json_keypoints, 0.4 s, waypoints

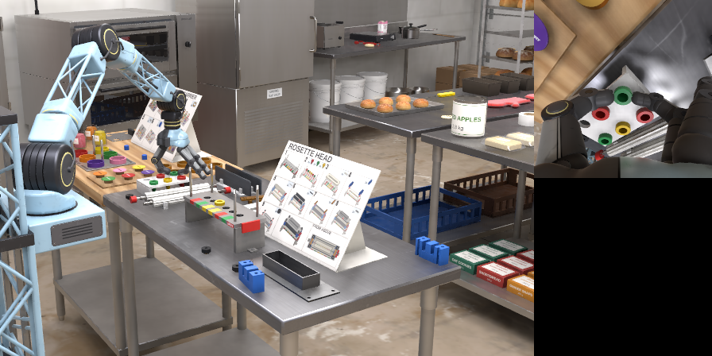R 711 482 47, 0 0 -100, 66 -75 0, 26, tips 0 -26 157, 30 121 161, 0 23 159, -30 121 160. Base. Camera -588 -1901 841, 56 78 -29, 81 -59 0
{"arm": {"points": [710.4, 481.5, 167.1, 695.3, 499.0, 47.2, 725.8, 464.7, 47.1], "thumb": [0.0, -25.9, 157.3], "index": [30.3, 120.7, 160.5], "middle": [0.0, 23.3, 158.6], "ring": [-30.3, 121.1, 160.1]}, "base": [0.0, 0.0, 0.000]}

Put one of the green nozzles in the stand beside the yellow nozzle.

{"arm": {"points": [710.3, 480.9, 189.2, 700.3, 492.4, 69.2, 720.4, 470.0, 69.2], "thumb": [0.0, -10.5, 149.9], "index": [30.3, 108.5, 169.2], "middle": [0.0, -0.9, 146.4], "ring": [-30.3, 108.8, 168.8]}}
